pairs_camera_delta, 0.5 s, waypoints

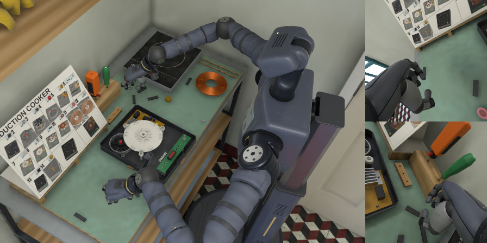R -221 -144 1801, -8 61 79, -99 4 -13, 7, tips 17 31 106, 18 62 108, 6 43 74, -10 40 66, -21 39 59. L -225 266 1408, -8 61 79, 98 20 -6, 14, tips 18 -26 107, 17 -67 108, 6 -44 74, -10 -40 66, -21 -39 59. Base. Camera 2253, 8 -61 -79

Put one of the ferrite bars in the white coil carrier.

R: position x=-5 y=+44 z=+57 rotation rx=+0.0 ry=-0.4 rz=+0.3 grip=+1 thumb thumb_x=+0 thumb_y=+0 thumb_z=+0 index index_x=+0 index_y=+0 index_z=+0 middle middle_x=+0 middle_y=+0 middle_z=+0 ring ring_x=+0 ring_y=+0 ring_z=+0 little little_x=+0 little_y=+0 little_z=+0 | L: position x=+0 y=+0 z=+0 grip=+1 thumb thumb_x=+0 thumb_y=+0 thumb_z=+0 index index_x=+0 index_y=+0 index_z=+0 middle middle_x=+0 middle_y=+0 middle_z=+0 little little_x=+0 little_y=+0 little_z=+0 | base forward=+0 left=+0 turn_left=+0.0
